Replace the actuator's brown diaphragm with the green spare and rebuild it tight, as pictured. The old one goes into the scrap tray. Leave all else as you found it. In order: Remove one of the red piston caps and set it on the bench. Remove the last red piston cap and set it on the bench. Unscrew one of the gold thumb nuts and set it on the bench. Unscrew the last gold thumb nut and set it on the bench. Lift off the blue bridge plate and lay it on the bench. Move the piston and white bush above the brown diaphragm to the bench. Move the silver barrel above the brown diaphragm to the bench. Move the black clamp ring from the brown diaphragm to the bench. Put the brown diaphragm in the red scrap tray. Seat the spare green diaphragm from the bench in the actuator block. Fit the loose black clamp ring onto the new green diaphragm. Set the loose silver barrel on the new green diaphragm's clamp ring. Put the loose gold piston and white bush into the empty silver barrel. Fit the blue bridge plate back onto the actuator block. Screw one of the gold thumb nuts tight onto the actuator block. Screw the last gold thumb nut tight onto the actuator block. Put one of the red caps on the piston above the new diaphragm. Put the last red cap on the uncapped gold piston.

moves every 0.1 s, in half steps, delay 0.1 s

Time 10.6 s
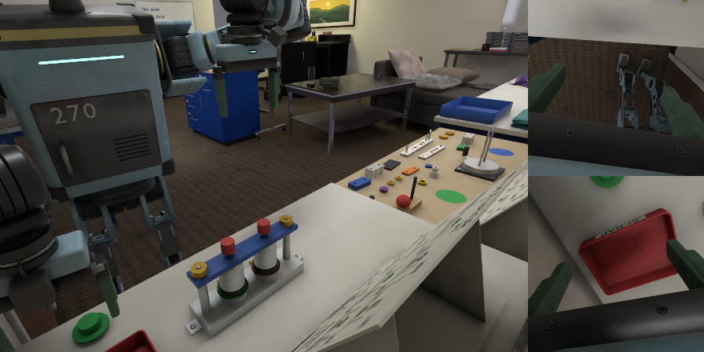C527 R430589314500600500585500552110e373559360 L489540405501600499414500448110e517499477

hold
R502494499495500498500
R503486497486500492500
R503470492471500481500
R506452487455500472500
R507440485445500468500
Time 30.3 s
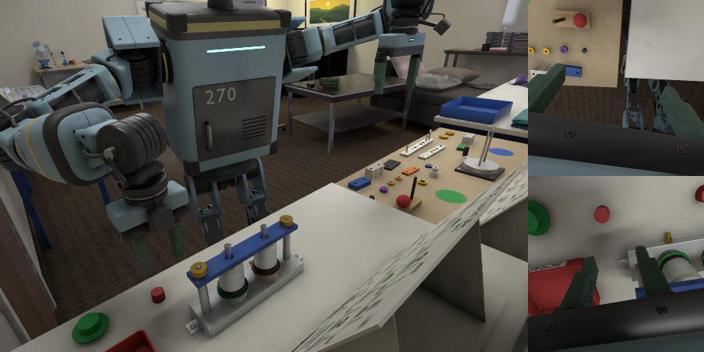C527 R453590348501600500578500562045e382543380 L580540442501600499414500449110e603501515

R518474491500590500500
R522478490500590500500
R524482489500590500500
R527490487500590500500
R529498487502590499500
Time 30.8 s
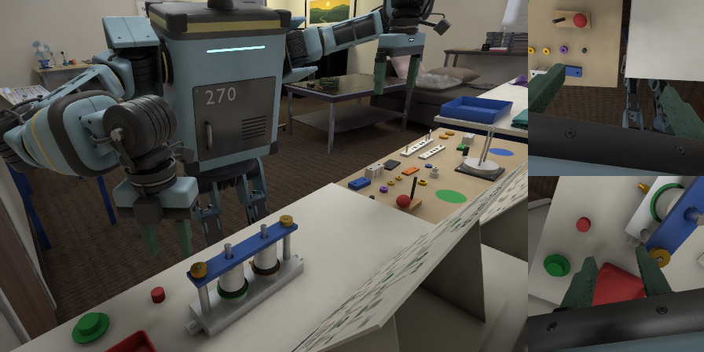C527 R458584345500600500598500482045e389543378 L580540442501600499414500449110e603501515

R531500486500590500500
R529500487500590500500e536504493
R529500487500588500500
R527502487500582500500
R522502490500564500500
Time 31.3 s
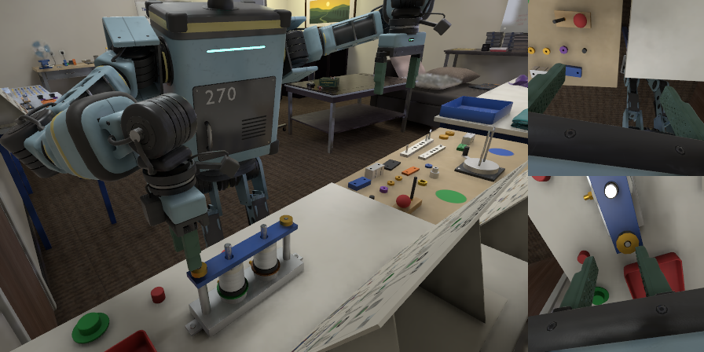C527 R466583341500600500552500414045e399545376 L580540442501600499414500449110e603501515

R514500492500542500500
R507500497500522500500
hold
hold
hold
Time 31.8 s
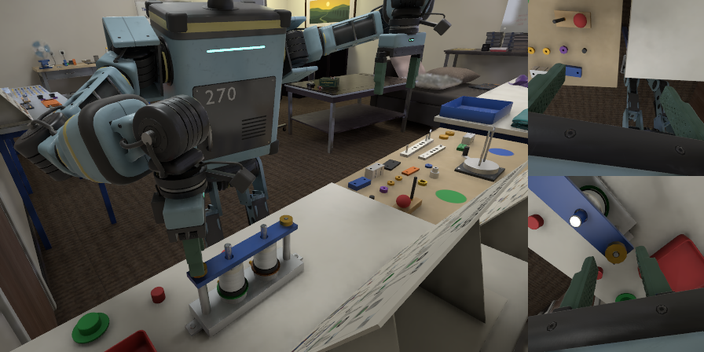C527 R470583340500600500518500402045e403546376 L580540442501600499414500449110e603501515

R498514501
R498526501
R498528501500498500500
R499522498
R500514500
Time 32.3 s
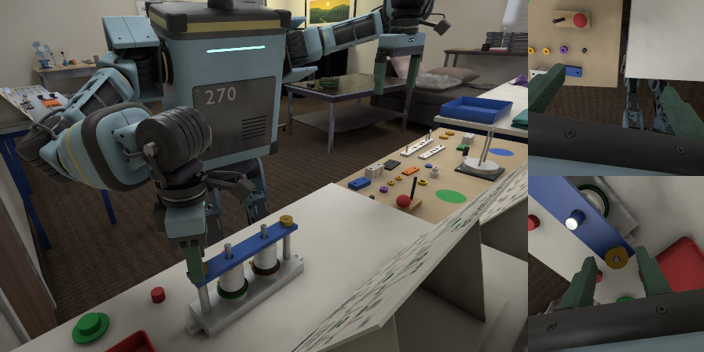C527 R469588340500600500519500402045e403548377 L580540442501600499414500449110e603501515

hold
hold
R500500500498500501460
R500500500500500500460
R500500500500500500462
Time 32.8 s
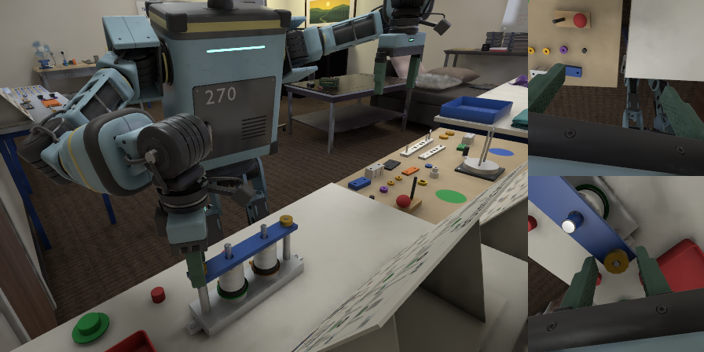C527 R469589340500600500520500402038e403549377 L580540442501600499414500449110e603501515

hold
hold
hold
R500500500500450500500
R500500500500400500500e493482494
R498500501500384500500
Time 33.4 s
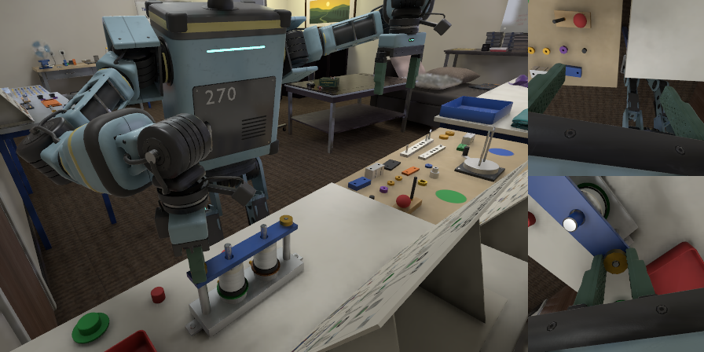C527 R469589340500600500534500406024e403549377 L580540442501600499414500449110e603501515

R498498501500382500500
R498498501500380500500
R498498501500382500500
R498498501500382500500e494482496
R498498501500382500500
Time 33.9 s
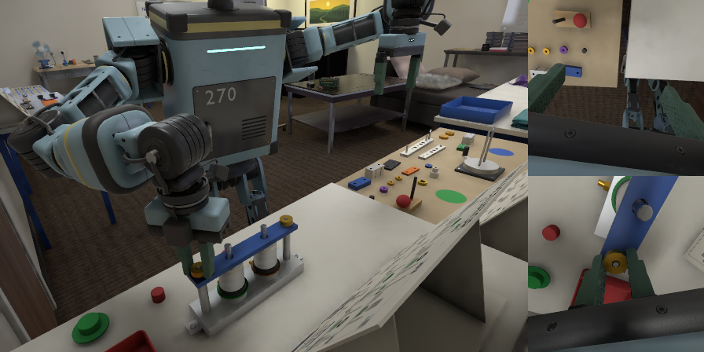C527 R469589339500600500599500489024e401545376 L580540442501600499414500449110e603501515

R498498501500382500500
R498498501500380500500
R498498501500380500500
R498498501500382500500e495484498
R498498501500382500500
